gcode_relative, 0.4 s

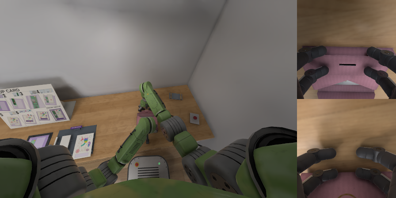R 494 -5 6, -17 0 -99, -2 -100 0, 28, tips 18 -22 130, 18 22 131, -18 22 131, -18 -22 130. L 339 -4 23, 24 -1 -97, 2 100 0, 61, tips 19 38 139, 18 -38 139, -18 -38 138, -18 38 139. Base. Head -2 55. Camera 105 -3 747, 57 -3 -82, -4 -100 0

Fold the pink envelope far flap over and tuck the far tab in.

T1 G91 G1 X-1.0 Y0.0 Z0.1 A-0.2 B0.6 C-0.1 S27.5
T1 M100 (ring) 0.0 -0.1 1.1
T2 G91 G1 X0.0 Y0.0 Z0.0 A0.0 B0.0 C0.0 S60.0
